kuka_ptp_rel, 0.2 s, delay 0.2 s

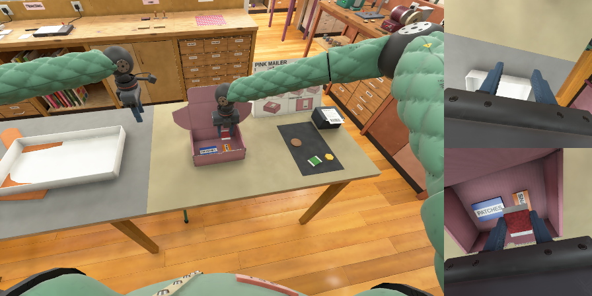R joints 94 21 -118 97 90 -62 63, 751 15 117, 0 1 -100, 20 -98 -1, 41. L joints 83 62 -90 111 86 -86 -28, 709 353 254, -4 -1 -100, -97 -22 4, 50. Torso joints 817. Base. Head 2 50. Camera 142 7 750, 63 2 -77, 4 -100 0

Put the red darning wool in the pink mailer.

R: PTP_REL {A1 -2.88, A2 -2.38, A3 -0.60, A4 -2.52, A5 -1.86, A6 1.24, A7 0.87}
R: GRIP(36.5)
L: PTP_REL {A1 -0.16, A2 -0.14, A3 -0.19, A4 -0.02, A5 -0.24, A6 0.22, A7 0.14}
SET_torso({t1 3.8})
SET_base({forward 0.0, left -0.1, turn_left -0.07})
